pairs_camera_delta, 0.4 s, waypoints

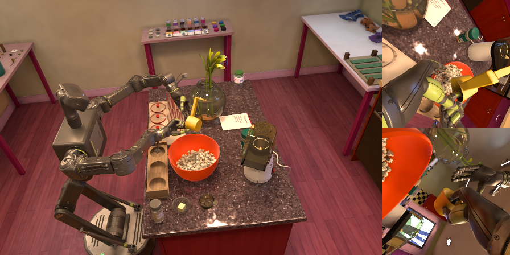R -13 12 1608, 98 4 -20, 18 -63 75, 0, tips 20 53 117, 21 66 126, 5 63 125, -10 40 66, -21 39 59. L -20 -81 1675, 25 86 -44, -50 -27 -82, 96, tips 15 9 124, 22 -103 125, 4 -104 126, -13 -103 121, -28 -103 103. Base. Camera 2267, -7 -74 -66

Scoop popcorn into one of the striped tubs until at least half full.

R: position x=+21 y=+10 z=-16 rotation rx=-3.8 ry=+2.6 rz=-3.7 thumb thumb_x=+0 thumb_y=+12 thumb_z=-7 index index_x=+0 index_y=-7 index_z=-2 middle middle_x=+0 middle_y=-6 middle_z=-2 ring ring_x=+0 ring_y=+0 ring_z=+0 little little_x=+0 little_y=+0 little_z=+0 | L: position x=+23 y=+7 z=-15 rotation rx=-0.4 ry=-1.6 rz=-0.2 thumb thumb_x=+0 thumb_y=-1 thumb_z=+0 index index_x=+0 index_y=+0 index_z=+0 middle middle_x=+0 middle_y=+0 middle_z=+0 ring ring_x=+0 ring_y=+0 ring_z=+0 little little_x=+0 little_y=+1 little_z=+1 | base forward=+0 left=+0 turn_left=+0.0
